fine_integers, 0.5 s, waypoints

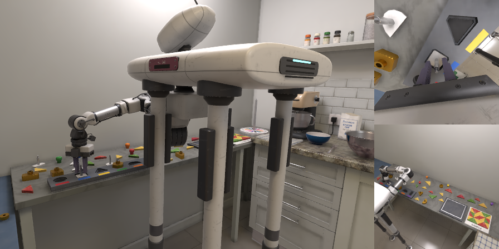R 558 289 905, 0 1 -100, -69 -72 0, 28. Base. Camera -514 539 1320, 76 -62 -19, -63 -78 2
55827,28870,90473,-29141,11646,102,2772,0,0,0

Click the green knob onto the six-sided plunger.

55981,28860,94201,-29222,11452,104,2772,-20,-11,-1
